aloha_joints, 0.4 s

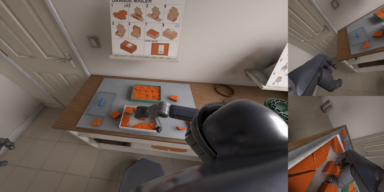R joints 85 56 -121 116 37 -38 -28, 408 -170 51, 42 -17 -89, 38 93 0, 26, tips 15 19 124, 15 75 126, 6 44 73, -10 41 64, -22 40 57. L joints 104 85 -77 117 89 -66 3, 382 380 264, 0 0 -100, -99 17 0, 21, tips 15 -22 124, 15 -72 125, 6 -43 74, -10 -40 66, -21 -39 59. Torso joints 662. Base. Head -27 50. Camera 100 -35 669, 57 -30 -77, -46 -89 0
[1.811, 1.487, -1.351, 2.034, 1.559, -1.159, 0.047, 0.22, 0.015, -0.022, 0.124, 0.015, -0.072, 0.125, 0.006, -0.043, 0.074, -0.010, -0.040, 0.066, -0.021, -0.039, 0.059, 1.483, 0.971, -2.119, 2.023, 0.643, -0.662, -0.493, 0.27, 0.015, 0.019, 0.124, 0.015, 0.075, 0.126, 0.006, 0.044, 0.073, -0.010, 0.041, 0.064, -0.022, 0.040, 0.057, 0.662, 0.000, 0.000, 0.000, -0.476, 0.872]

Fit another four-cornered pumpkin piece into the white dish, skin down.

[1.810, 1.487, -1.351, 2.034, 1.559, -1.159, 0.047, 0.22, 0.015, -0.022, 0.124, 0.015, -0.072, 0.125, 0.006, -0.043, 0.074, -0.010, -0.040, 0.065, -0.021, -0.039, 0.060, 1.387, 0.970, -2.047, 2.136, 0.558, -0.961, -0.388, 0.27, 0.015, 0.019, 0.124, 0.015, 0.075, 0.126, 0.006, 0.043, 0.074, -0.010, 0.040, 0.066, -0.022, 0.040, 0.059, 0.662, 0.000, 0.000, 0.000, -0.476, 0.872]
